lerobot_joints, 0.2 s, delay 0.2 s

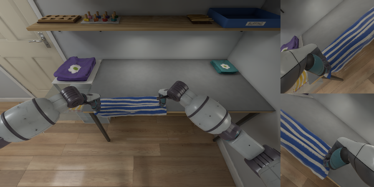R joints 43 39 -41 113 28 -79 39, 634 -158 839, -11 -1 -99, 98 15 -11, 0, tips 23 48 155, 30 59 154, 10 59 154. L joints 41 61 -44 116 40 -64 40, 593 298 840, -12 2 -99, -98 15 12, 0, tips 17 -51 153, 29 -58 153, 3 -61 155. Torso joints 521. Base. Head 0 49. Camera 163 0 1492, 66 0 -75, 0 -100 0
{"right_j1.pos": 42.9, "right_j2.pos": 39.2, "right_j3.pos": -41.5, "right_j4.pos": 112.6, "right_j5.pos": 28.4, "right_j6.pos": -78.8, "right_j7.pos": 38.7, "right_grip.pos": 0, "right_thumb_x.pos": 23.5, "right_thumb_y.pos": 47.8, "right_thumb_z.pos": 154.7, "right_index_x.pos": 30.3, "right_index_y.pos": 59.2, "right_index_z.pos": 153.8, "right_middle_x.pos": 9.8, "right_middle_y.pos": 58.5, "right_middle_z.pos": 153.7, "left_j1.pos": 41.3, "left_j2.pos": 60.6, "left_j3.pos": -44.5, "left_j4.pos": 116.2, "left_j5.pos": 40.1, "left_j6.pos": -63.5, "left_j7.pos": 39.8, "left_grip.pos": 0, "left_thumb_x.pos": 17.3, "left_thumb_y.pos": -51.3, "left_thumb_z.pos": 153.4, "left_index_x.pos": 29.4, "left_index_y.pos": -58.0, "left_index_z.pos": 153.4, "left_middle_x.pos": 3.0, "left_middle_y.pos": -61.4, "left_middle_z.pos": 154.7, "t1.pos": 521.1, "forward.pos": 0.0, "left.pos": 0.0, "turn_left.pos": 0.0, "pan.pos": 0.0, "tilt.pos": 48.7}

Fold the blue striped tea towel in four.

{"right_j1.pos": 41.9, "right_j2.pos": 39.2, "right_j3.pos": -41.4, "right_j4.pos": 112.1, "right_j5.pos": 26.8, "right_j6.pos": -76.1, "right_j7.pos": 38.8, "right_grip.pos": 0, "right_thumb_x.pos": 27.1, "right_thumb_y.pos": 91.0, "right_thumb_z.pos": 134.0, "right_index_x.pos": 28.0, "right_index_y.pos": 35.6, "right_index_z.pos": 141.9, "right_middle_x.pos": 6.6, "right_middle_y.pos": 47.5, "right_middle_z.pos": 147.0, "left_j1.pos": 39.9, "left_j2.pos": 60.8, "left_j3.pos": -44.3, "left_j4.pos": 116.0, "left_j5.pos": 38.5, "left_j6.pos": -61.1, "left_j7.pos": 40.5, "left_grip.pos": 0, "left_thumb_x.pos": 26.2, "left_thumb_y.pos": -91.3, "left_thumb_z.pos": 133.8, "left_index_x.pos": 28.3, "left_index_y.pos": -35.2, "left_index_z.pos": 141.8, "left_middle_x.pos": 6.7, "left_middle_y.pos": -49.4, "left_middle_z.pos": 147.9, "t1.pos": 521.1, "forward.pos": 0.0, "left.pos": 0.0, "turn_left.pos": 0.0, "pan.pos": 0.0, "tilt.pos": 48.6}
